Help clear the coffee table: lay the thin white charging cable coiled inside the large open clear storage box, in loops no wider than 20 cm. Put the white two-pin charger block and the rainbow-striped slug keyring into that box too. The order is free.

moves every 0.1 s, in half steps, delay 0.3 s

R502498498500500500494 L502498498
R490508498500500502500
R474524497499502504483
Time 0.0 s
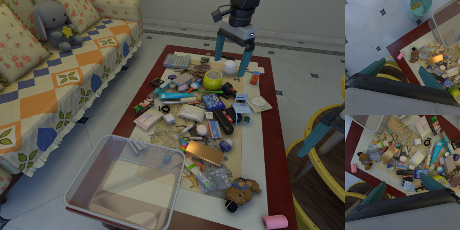C546 R552594399500600500450500587110e617467412 L576583289500600500450500586110e642456280

R454542496497506504500
R436556495497508506489
R424566495499508508500
R422568492498508510489
R422568492498508510500e440578506
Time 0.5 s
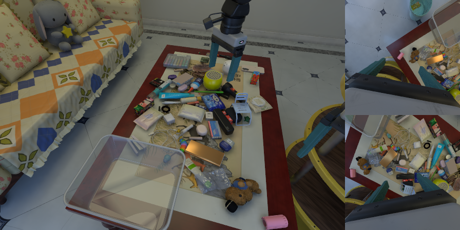C546 R544601398498600498452500588084e611473414 L576583289500600500450500586110e642456280

R422568494496510510488
R420568494496510510500
R420568494498508510489
R420568494498508510500
R422568494498508510490
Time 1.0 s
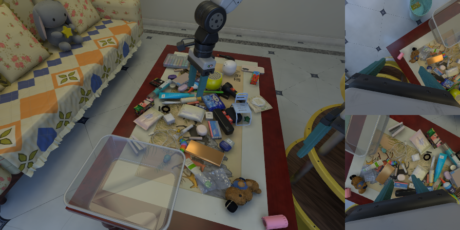C546 R522621397491600496460500592059e595493416 L576583289500600500450500586110e642456280

R422568494498508510500
R424570495498510510493
R434574497498508510500e468604476
R444580496498508510497
R458586499499508508500
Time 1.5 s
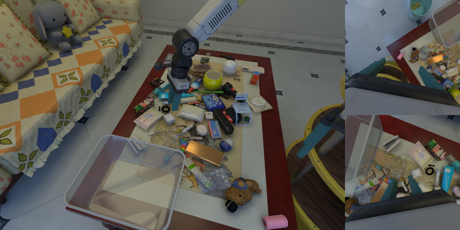C546 R500641395484599494467500594031e581517412 L576583289500600500450500586110e642456280

R470588497499504506500
R484578499499504506500
R494560501
R500534502
R500512500
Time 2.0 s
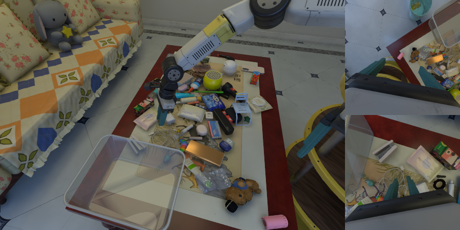C546 R487665394479598493472501596028e574545404 L576583289500600500450500586110e642456280

hold
R502496498
hold
hold
hold
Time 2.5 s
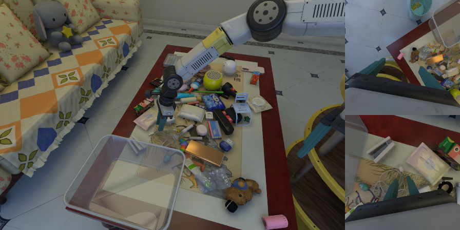C546 R487672394477597493474500596028e574554401 L576583289500600500450500586110e642456280

hold
R504494499
hold
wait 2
R502500498500500502500
R500504498499500506500
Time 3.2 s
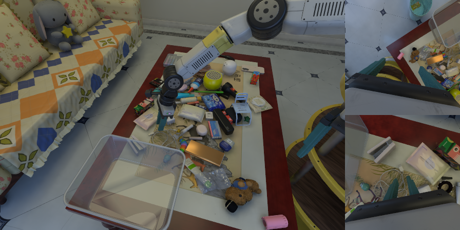C546 R487671394477597494474500596028e574552401 L576583289500600500450500586110e642456280

R500506500499500506500
R502506498499500506500
R502506498
R500506500499500504500
R500508498
R502508500
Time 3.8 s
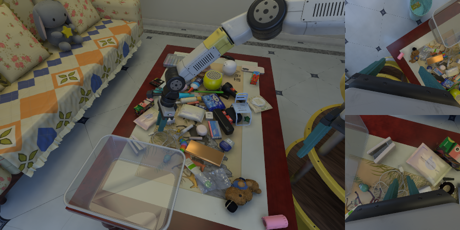C546 R487673394474596493473500596028e574553402 L576583289500600500450500586110e642456280

R502506500
R502506500
R502508498
R502508498
R502508500
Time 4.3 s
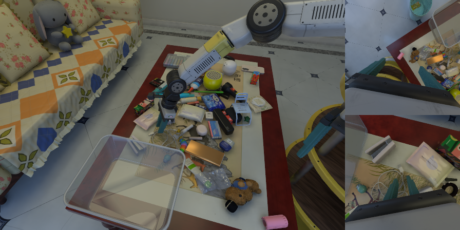C546 R487676394472596492474500596028e575556402 L576583289500600500450500586110e642456280

R502506500
R502506498
R502508498
R502508498
R502508498
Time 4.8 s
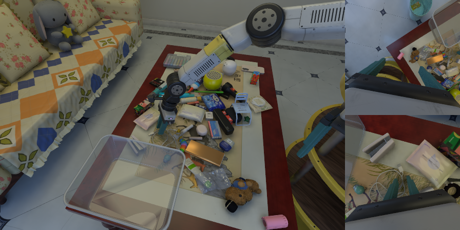C546 R487679394472596492473500596028e575559401 L576583289500600500450500586110e642456280

R502508500
R502508500
R502510500
R502498498
hold
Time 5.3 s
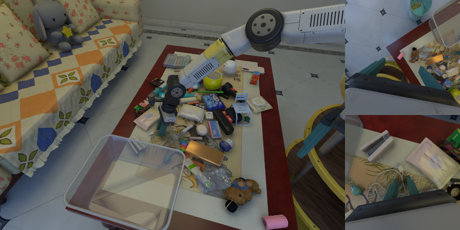C546 R487682394472596492473500596028e575562400 L576583289500600500450500586110e642456280

hold
hold
hold
hold
R502498498500500500472
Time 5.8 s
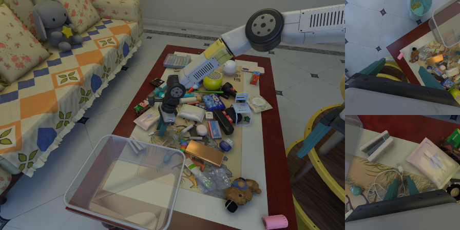C546 R486682394472596492473500596028e575562400 L576583289500600500450500586110e642456280

hold
hold
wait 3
R502486498
R502468498
R502444500
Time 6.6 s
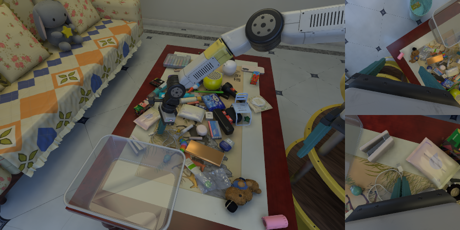C546 R486682394472596492473500596003e575562400 L576583289500600500450500586110e642456280

R505422497
R505406495
R505398495
R507396495
R507396493e511422516
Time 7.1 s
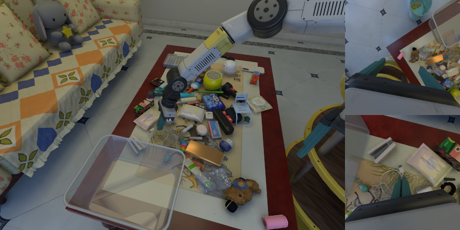C546 R487671393472596493474500596003e574549403 L576583289500600500450500586110e642456280

R506396491
R505398493
R505398493
R505398493
R506396491
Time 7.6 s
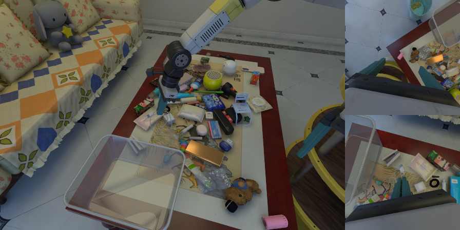C546 R488643392472596493474500596003e577524407 L576583289500600500450500586110e642456280

R506396491e522442502
R505398493e524448502
R507402495e522450500
R505414493e519458495
R503436494e511472496
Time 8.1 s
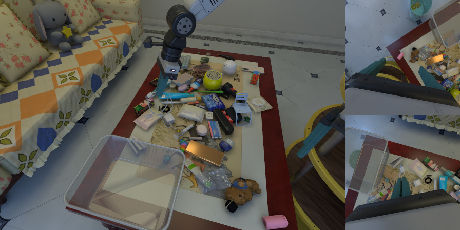C546 R489615390472596493474500596003e583504408 L576583289500600500450500586110e642456280

R505462497
R502482498
hold
hold
hold
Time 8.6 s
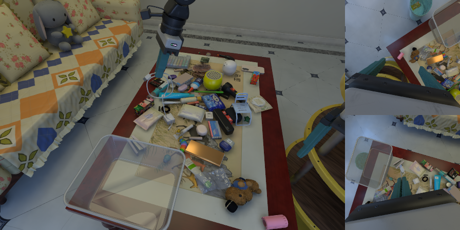C546 R490596389472596492473500596003e588492407 L576583289500600500450500586110e642456280

hold
hold
hold
hold
hold
